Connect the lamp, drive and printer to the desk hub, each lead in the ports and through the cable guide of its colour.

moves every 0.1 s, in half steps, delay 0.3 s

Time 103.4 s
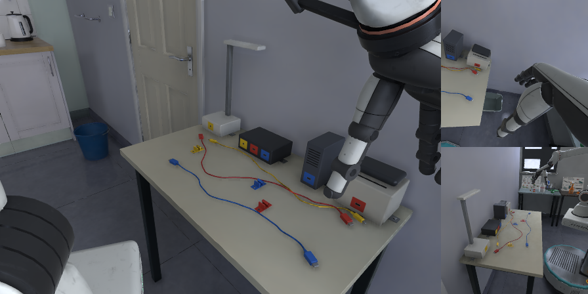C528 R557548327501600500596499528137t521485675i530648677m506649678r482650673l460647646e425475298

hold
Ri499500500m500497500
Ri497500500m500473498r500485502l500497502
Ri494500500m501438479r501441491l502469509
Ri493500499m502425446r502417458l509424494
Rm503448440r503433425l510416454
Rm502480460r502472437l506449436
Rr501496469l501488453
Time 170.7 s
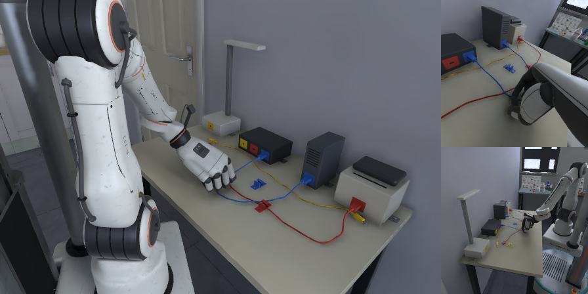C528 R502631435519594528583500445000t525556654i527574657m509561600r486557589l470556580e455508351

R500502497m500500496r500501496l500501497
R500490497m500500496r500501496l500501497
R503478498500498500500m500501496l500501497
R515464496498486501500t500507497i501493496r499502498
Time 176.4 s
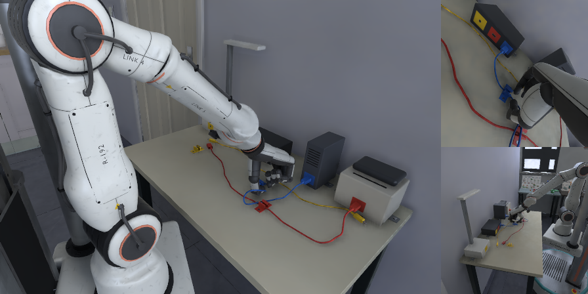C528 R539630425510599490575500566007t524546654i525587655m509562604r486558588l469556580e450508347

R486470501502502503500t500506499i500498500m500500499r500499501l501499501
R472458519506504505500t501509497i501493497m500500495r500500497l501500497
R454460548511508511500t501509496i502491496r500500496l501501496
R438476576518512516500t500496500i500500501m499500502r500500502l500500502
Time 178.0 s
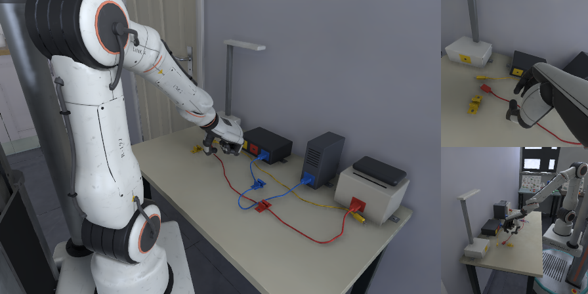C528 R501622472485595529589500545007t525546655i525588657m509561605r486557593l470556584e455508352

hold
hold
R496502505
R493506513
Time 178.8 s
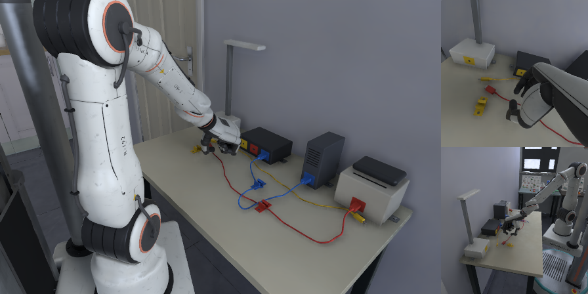C528 R499624476485594530589500545007t525546655i525588657m509561605r486557593l470556584e456508355

R498520501503500500500
R499516498
R500508497
hold
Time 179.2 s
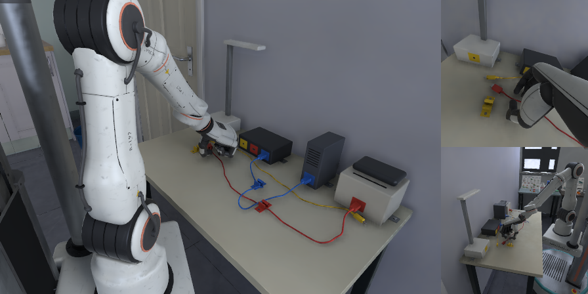C528 R497630479484594530589500546007t525546655i525588657m509561605r486557593l470556584e458508362

hold
R500504497t499499501
hold
R500502497
hold
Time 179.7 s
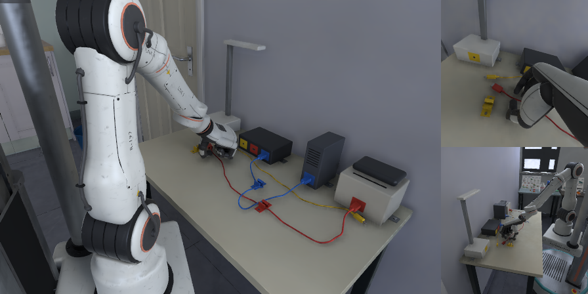C528 R497630479484594531589500546007t525546654i525587656m509561605r486557593l470556584e458508362

hold
Rt499502501i500498501
Rt499504500i500496500
Rt500504500i501495500
Rt500504500i501495500
Ri501495500
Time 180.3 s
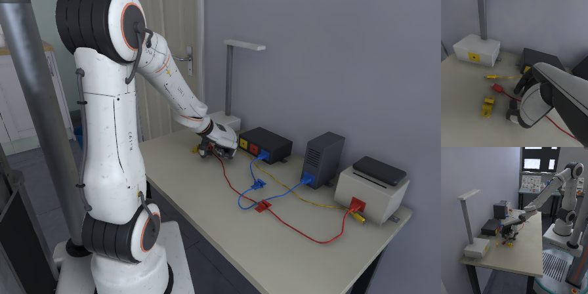C528 R497630479484594531589500546006t525547655i525587657m509561605r486557593l470556584e458508362

Ri500495500
Rt499503500i500495500
Ri500495500
Rt499503500i500496500
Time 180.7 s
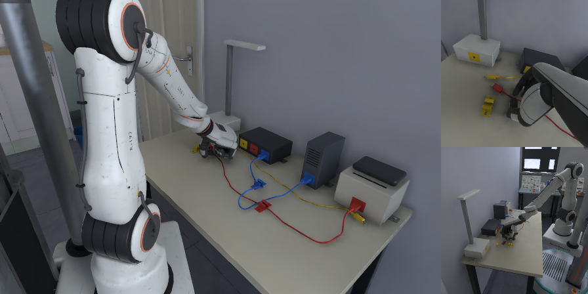C528 R497630479484594530589500546000t525551654i526580656m509561606r486557593l470556584e458508362

Rt500503501
Rt500503501
Rt500503501
Rt499504501i500497500
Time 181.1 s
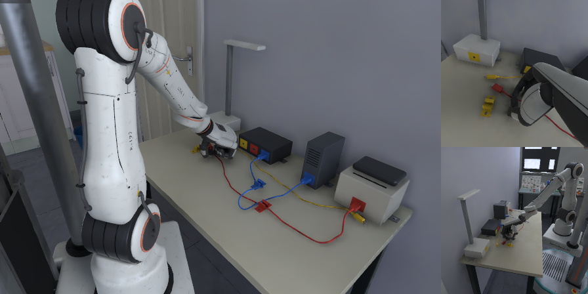C528 R497630479484594530589500546000t524554654i526575657m509561605r486557593l470556584e458508362

Ri501495499
Rt500504500
Rt500501499i501497499
Rt500505497i501495496m500501497r500500498l500500498
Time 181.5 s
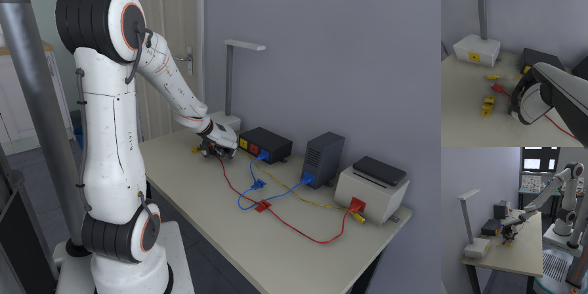C528 R497630479484594531589500546000t525557655i527575658m509561605r486557593l470556584e458508362

Rt500508496i501492495m500499495r500500496l500500496
Rt500509496i501491495m500500495r500500496l501500496
Rm500500495r500500496l501501496
Rm500500495r500500496l501501496
Rm500500496r500501496
Rm500500496r499501496l500501497
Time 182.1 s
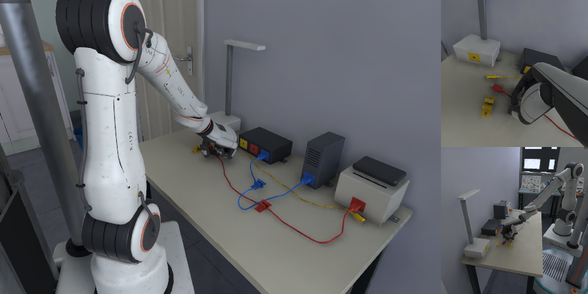C528 R497630479484594531589500546000t525557654i526575657m509562599r486557589l470556580e458508362

Rm500500496r499501496l500501497
R500494497m500500496r499501496l500501497
R501486494m500501496l500501497
R505480481500506500500t501507496i502492495r500502498l500501498
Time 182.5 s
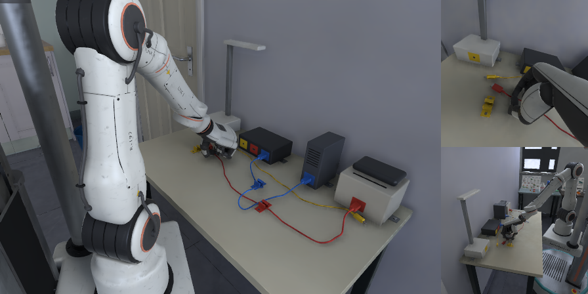C528 R497630479484594531589500546000t525557654i526575657m509562594r486558583l470558575e458508362

R511482466500512500500t500504498i501494497m500502498r500502498l500501499
R517488456500514500500i501495497r500502499
R517494456500514500500m500501500
R514498466500512500500
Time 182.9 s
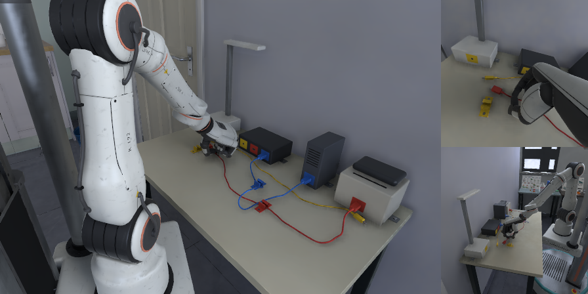C528 R499627476486594531591500542000t525557655i527575657m509563590r486560580l469559573e457508357

R510498477500508500500
Rl501500501
Rm500499501r500500501
R499500498
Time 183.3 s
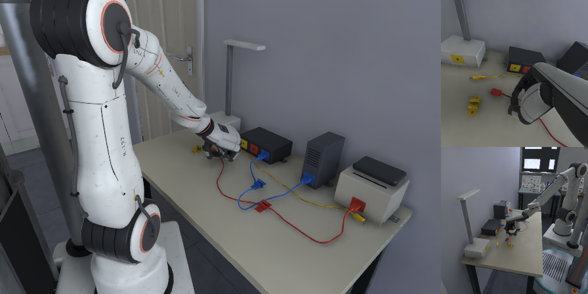C528 R502626469488594533594500534000t525557655i526575657m509564589r486560580l469559572e455508352

Rm500500502
hold
Rt500504498i501496497l501499501
Rt500499499i500500498m500500503r500499502l501499502
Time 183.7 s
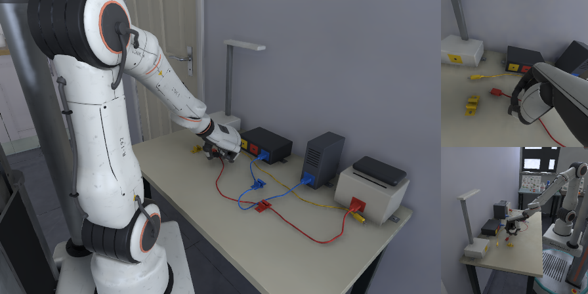C528 R502627468488594532594500534000t525557655i526575657m509563590r486560581l469559573e455508352

Rt500491500i499509499m499501506r500496505l501497507
Rt499486501i498514500m499499507r500498506l500498505
Ri498513500r500499505l501498508
Rt500493500i499507500m500501504r500500503l501499506
Rm500500503r500500503l500500503
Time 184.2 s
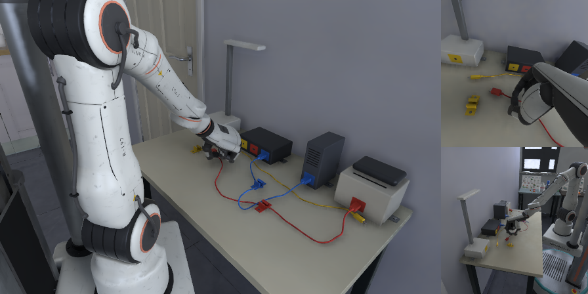C528 R502627468488594532594500534000t525552655i526580656m509564596r486557585l470556578e455508352

Rm500500503r500500503l500500501
Rm500500503r500500503
Rm500500503r500500503
hold
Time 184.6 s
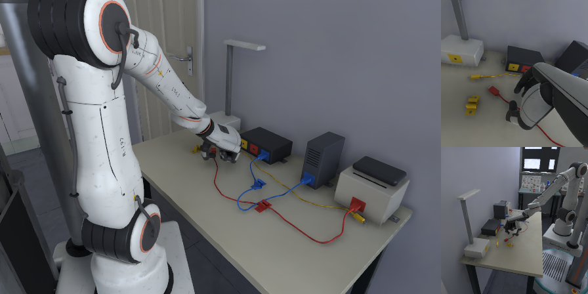C528 R502627468488594532594500534013t524542655i525591657m509563601r486557590l470555584e455508352

Rm500499502
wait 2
R498496507500504500500
R495492519497508500500
R487490538496512498500
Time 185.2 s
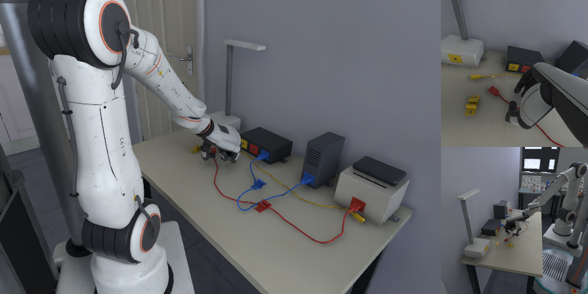C528 R502627468488594532594500534013t524542655i525591657m509562605r486557594l470555584e455508352

R482490555496516498500
R481496558497518500500
R483506549497514500500
R491518527499508498500
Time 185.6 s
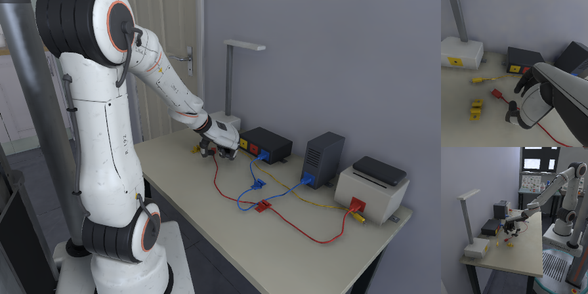C528 R500625474491595531596500527013t524542655i525591657m509562605r486557594l470555584e456508359

R497524510500502500500
R500524497
R500518497
R500510497
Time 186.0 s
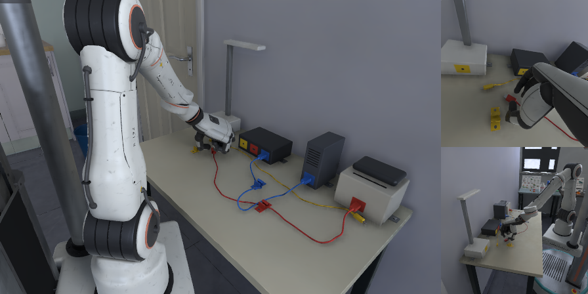C528 R497627483495595530598500518013t524542655i525591657m509562605r486557594l470555584e457509368

R500506497i500501500
hold
hold
Rt499504501i500496501
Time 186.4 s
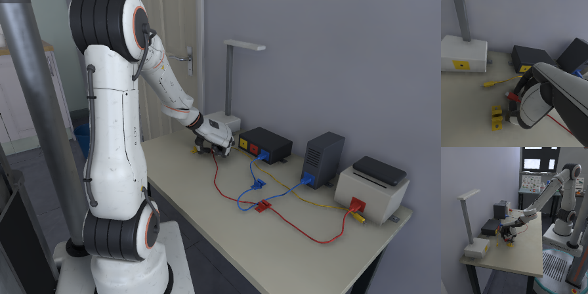C528 R497630483494595530598500518013t525543654i525591656m509562605r486557594l470555584e458510370

Rt500504501
Ri500496501
Rt500502500i501495500
Rt500502500
Rt499502500i500495500
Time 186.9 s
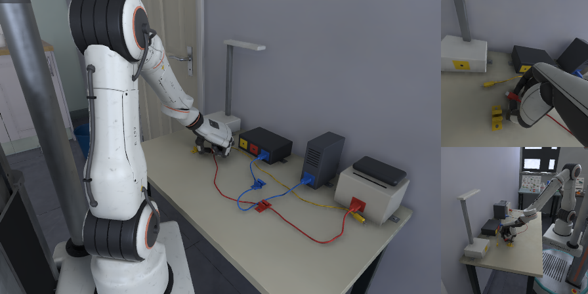C528 R497630483494595530598500518007t525546654i525587656m509562605r486557594l470555584e458510370

Rt500499500i500499500
Rt500502499i500497499m500500497r500500497l500501498
Rt500506498i501494497m500500495r500500496l501501496
Rr500500496
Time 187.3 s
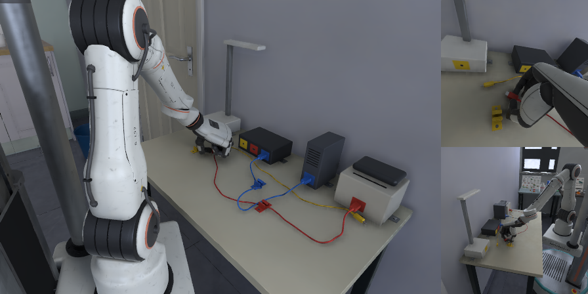C528 R497630483494595530598500518005t525547654i526584656m509562605r486557594l470555584e458510370

Rt500508498i501493497m500500495r500500496l501501496
Rm500500496r499500496l501501497
Rm500500496r499501496l501501497
Rm500500496r500501496l500501497
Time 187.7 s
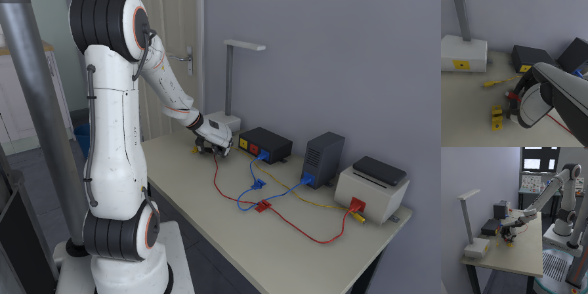C528 R497631483494595530598500518003t525548653i526583656m509562599r486557589l470556580e458510371

Rm500500496r500501496l500501497
R500498497m500500496r500501496l500501497
R500486497m500501496l500501497
R505472494500508500500t501506498i501494498r499502498
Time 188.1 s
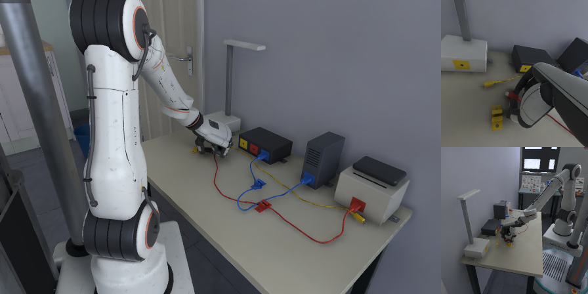C528 R497631483494595530598500518003t525548653i526583656m509562594r486558583l470558576e458510371

R513462485502520499500t501503499i501496499m500502498r499502498
R522464476500536500500i501497499
R530474467500552500500i501496498r500502499
R535486460500562500500t501504498i501495497
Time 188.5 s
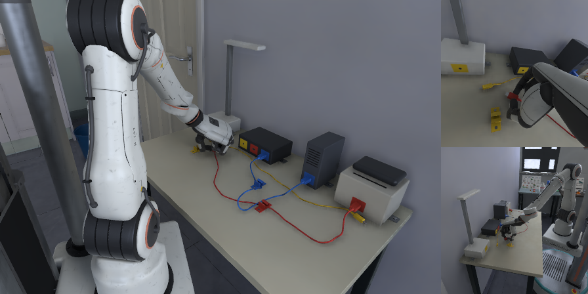C528 R499626482497595531599500511004t525548654i526583656m509563590r486560580l469559573e457509368

R537492456499564498500t501505498i501494497
R538494458497564500500t501506498i501493497
R538496460497564500500t501507498
R536500462499560498500i501493497
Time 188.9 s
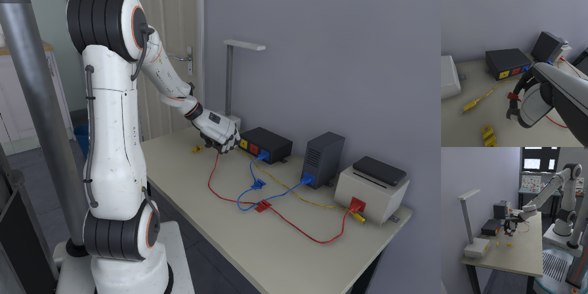C528 R506622474509595530595500469004t525548654i526583656m509564589r486561580l469559572e457510371

R531502465499552498500t501508497i501492496
R525502473497540500500
R518502484498528501500
R510502490500516500500
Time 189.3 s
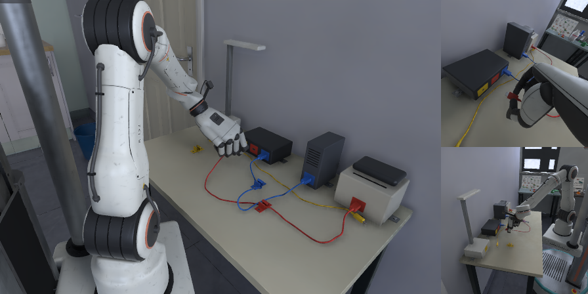C528 R514621465521595523574500432004t525548654i526583656m509564589r486561580l469559572e459513380

R504500495
Rt501507498i501493497
Rt501504499i501496498
Rt501503499i501497499
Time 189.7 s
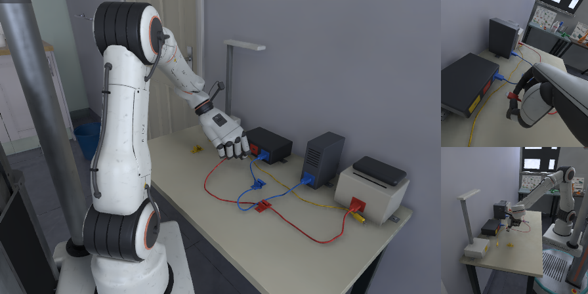C528 R517622463524595520564501423004t525548654i526583656m509564589r486561580l469559572e461514383

Rm500499501r500500501l500500501
Rm500499502r500499501
Ri500496498
hold
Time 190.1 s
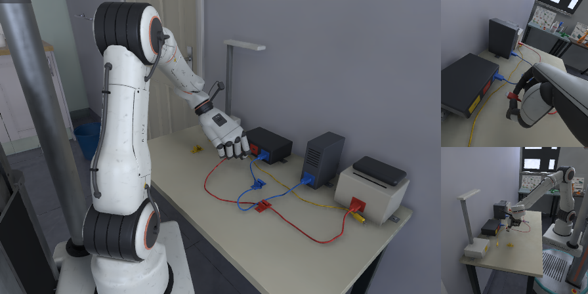C528 R517622463524595520564500423004t525548654i526583657m509564589r486561580l469559573e461514383

R504500502t501506498i501494497
R512502506497498500500t500507498i501492497l501500500
R524504514496494498500m500501499r499501499
R537508525495492496500l501500499
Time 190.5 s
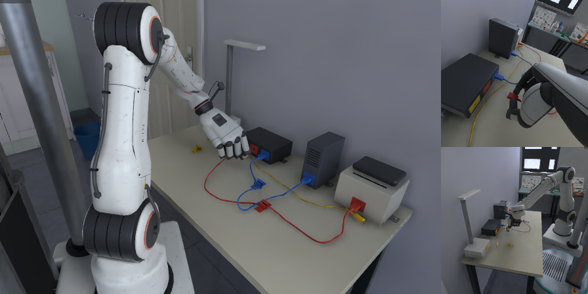C528 R517622463524595520564500423004t525548654i525583657m509563591r486560581l469559573e461514383

R542510531494492495500t501507497m500501499
R541508529495494496500
R530502522t502509496i502491495m500500499
R518500514t502508497i502492496r500501499
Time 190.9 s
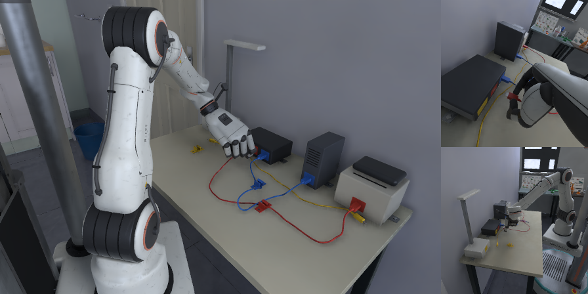C528 R524624468525595517567495426004t524548654i525582657m509564590r485561580l469559573e463517390

R511498507i501493496
R511500504t501509497i501492496
R507500502t502511496i502490495
Rt502513495i502489494
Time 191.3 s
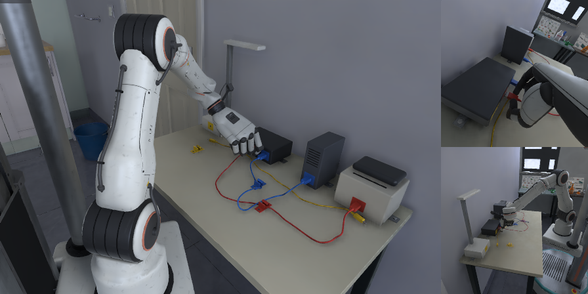C528 R529624472525595516568494427004t525548654i526582656m509564589r485561580l469559572e465519394

R503500500t503514494i503487493
Rt503516493i503486492
Ri503485492
hold
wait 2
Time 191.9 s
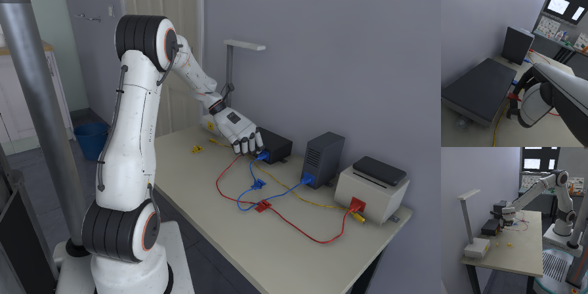C528 R529624472526595516568494427004t524548654i526582656m509564589r486561579l469559572e465519394

R504500502501502502500
R504500505501506502500
R505500506500508500500
R505500506500508500500
R506500508
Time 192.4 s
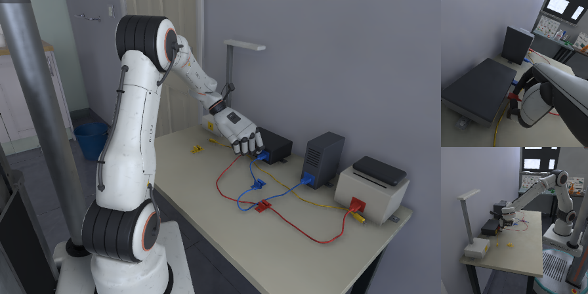C528 R530624473526595516566494425004t524549654i526582656m509564589r486561579l469559572e465520395

R509500508501502502500
R509498508
R508500507500502500500
R508500507
